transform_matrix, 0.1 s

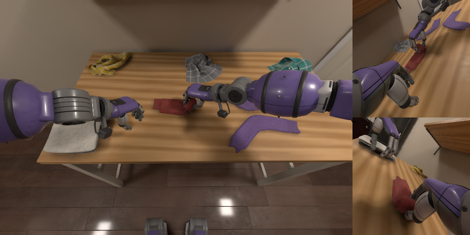R 530 -56 821, 15 23 -96, 51 81 27, 12, tips 15 30 125, 21 57 126, 4 56 126, -13 51 122. L 419 150 862, 1 -1 -100, -82 57 -1, 32, tips 15 -23 124, 21 -70 125, 4 -70 125, -13 -70 121. Base. Head 0 57. Camera 153 0 1307, 54 0 -84, 0 -100 0
right matrix: -0.845 0.515 0.145 0.530 0.535 0.813 0.230 -0.056 0.000 0.272 -0.962 0.821; gripper: 0.012; thumb: 0.015 0.030 0.125; index: 0.021 0.057 0.126; middle: 0.004 0.056 0.126; ring: -0.013 0.051 0.122
left matrix: -0.575 -0.818 0.005 0.419 -0.818 0.575 -0.005 0.150 0.001 -0.007 -1.000 0.862; gripper: 0.032; thumb: 0.015 -0.023 0.124; index: 0.021 -0.070 0.125; middle: 0.004 -0.070 0.125; ring: -0.013 -0.070 0.121
base: 0.000 0.000 0.000
head: -0.001 0.999

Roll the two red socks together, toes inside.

right matrix: -0.845 0.507 0.171 0.530 0.535 0.801 0.268 -0.056 -0.001 0.318 -0.948 0.821; gripper: 0.000; thumb: 0.015 0.033 0.124; index: 0.021 0.055 0.125; middle: 0.004 0.056 0.125
left matrix: -0.575 -0.818 0.005 0.420 -0.818 0.575 -0.005 0.150 0.001 -0.007 -1.000 0.862; thumb: 0.015 -0.024 0.124
